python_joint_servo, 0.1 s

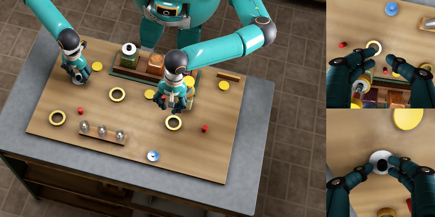R joints 103 79 -75 110 96 -84 -28, 485 -258 44, 0 0 -100, 13 99 0, 25, tips 0 -21 146, 12 20 147, -12 21 147. L joints 132 54 -88 81 -75 88 -28, 589 118 187, 14 2 -99, 12 -99 0, 17, tips 0 18 145, 12 -17 147, -12 -17 146. Torso joints 396. Base. Camera 1229 186 1479, -44 -6 -90, -25 97 6
right.servo_j([1.792, 1.387, -1.305, 1.926, 1.674, -1.463, -0.487])
right.gripper.move(0.025)
right.move_thumb(0.000, -0.021, 0.146)
right.move_index(0.012, 0.020, 0.147)
right.move_middle(-0.012, 0.021, 0.147)
left.servo_j([2.312, 0.945, -1.541, 1.419, -1.309, 1.538, -0.493])
left.gripper.move(0.017)
left.move_thumb(0.000, 0.018, 0.145)
left.move_index(0.012, -0.017, 0.147)
left.move_middle(-0.012, -0.017, 0.146)
torso.move(0.396)
base.move(0.000, 0.000, 0.000)

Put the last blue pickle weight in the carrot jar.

right.servo_j([1.791, 1.388, -1.305, 1.926, 1.675, -1.462, -0.488])
right.move_thumb(0.000, -0.021, 0.145)
right.move_index(0.012, 0.021, 0.147)
left.servo_j([2.227, 0.807, -1.555, 1.152, -1.362, 1.487, -0.645])
left.move_index(0.012, -0.017, 0.146)
